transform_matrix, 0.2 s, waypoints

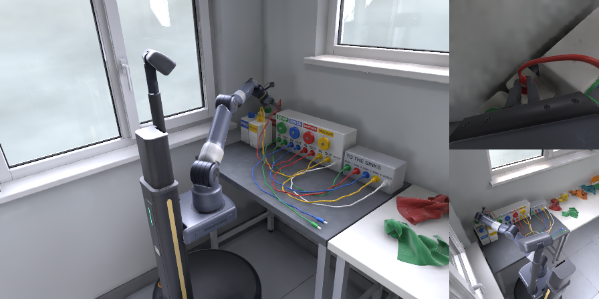R 739 211 210, 65 -37 -67, -50 -87 0, 14. Base. Camera -584 -1111 812, 51 75 -42, 81 -59 -6
matrix: 0.580 -0.495 0.647 0.739 -0.332 -0.869 -0.367 0.211 0.744 -0.002 -0.669 0.210; gripper: 0.014
base: 0.000 0.000 0.000

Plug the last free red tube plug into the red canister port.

matrix: 0.586 -0.496 0.641 0.739 -0.344 -0.869 -0.357 0.210 0.734 -0.011 -0.679 0.197; gripper: 0.000
